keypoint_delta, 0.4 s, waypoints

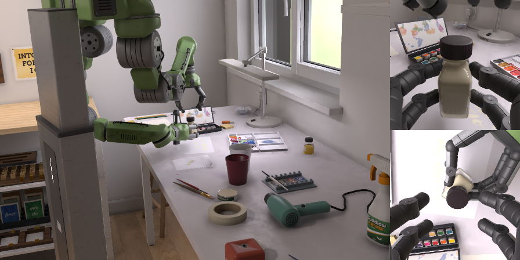R -42 484 2045, 2 100 2, -97 2 -22, 55, tips 18 -36 146, 18 35 146, -18 36 146, -18 -35 146. L -51 574 2032, 42 17 89, 91 0 -42, 26, tips 19 22 146, 18 -21 145, -18 -22 145, -18 23 146. Base. Camera 649, -1 27 96, 100 5 0

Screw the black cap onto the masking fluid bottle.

R514481482559487523476510516t500480500i500521500m500521500r500479500 L500500500486499506513499494t499468483i501544473m501546470r501454472 B500500500
